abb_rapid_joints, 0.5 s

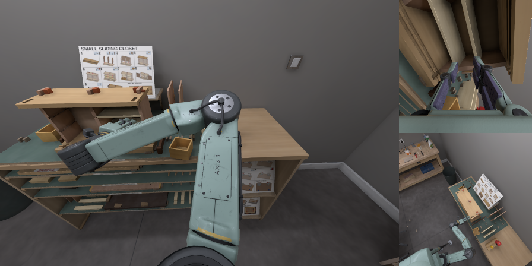R joints 20 115 -89 127 -138 101 35, 722 267 192, 96 -2 -29, 27 -28 92, 33. Torso joints 615. Base. Camera 243 -5 509, 80 -4 -60, -6 -100 0
MoveAbsJ [19.7,115.4,-89.1,126.7,-138.2,100.7,34.5], vmax, fine, tool0;
g_MoveTo 32.5;
Set_torso [615.2];
Set_base [0.0,0.0,0.0];

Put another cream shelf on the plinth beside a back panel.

MoveAbsJ [33.6,107.9,-73.2,130.2,-123.1,98.0,36.0], vmax, fine, tool0;
